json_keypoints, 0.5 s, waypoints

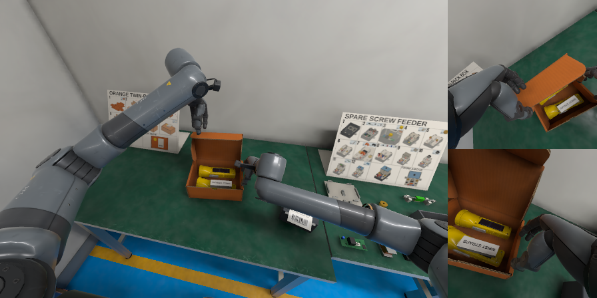R 559 -3 900, -2 29 -96, 100 -5 -4, 55, tips 17 11 123, 27 83 125, 6 83 125, -16 83 121. L 601 175 1091, -29 -3 -96, -95 -8 29, 44, tips 17 -16 124, 26 -77 125, 6 -77 125, -15 -77 121. Base. Head 9 43. Camera 127 15 1442, 72 12 -68, 16 -99 0
{"right": {"points": [561.1, -37.8, 1015.1, 521.2, -1.1, 901.7, 596.0, -5.2, 898.9], "thumb": [17.1, 11.4, 123.4], "index": [26.8, 82.5, 124.7], "middle": [5.6, 83.0, 125.0], "ring": [-15.8, 83.0, 121.2]}, "left": {"points": [635.7, 178.9, 1206.1, 570.1, 172.7, 1100.8, 631.3, 177.8, 1082.0], "thumb": [16.5, -16.4, 123.7], "index": [26.3, -77.1, 124.7], "middle": [5.6, -77.1, 124.6], "ring": [-15.3, -77.2, 121.3]}, "base": [0.0, 0.0, 0.000], "head": [0.159, 0.750]}

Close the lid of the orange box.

{"right": {"points": [563.1, -37.8, 1003.7, 519.4, -2.0, 890.9, 596.9, -5.9, 886.5], "thumb": [15.2, 10.1, 123.4], "index": [26.7, 85.6, 124.9], "middle": [5.6, 83.2, 125.0], "ring": [-16.0, 83.2, 121.2]}, "left": {"points": [675.7, 132.9, 1165.6, 610.5, 125.8, 1060.2, 671.4, 131.5, 1041.5], "thumb": [16.6, -16.3, 123.7], "index": [26.2, -76.8, 124.7], "middle": [5.6, -77.0, 124.7], "ring": [-15.5, -77.1, 121.2]}, "base": [-0.1, 0.0, 0.000], "head": [0.162, 0.749]}
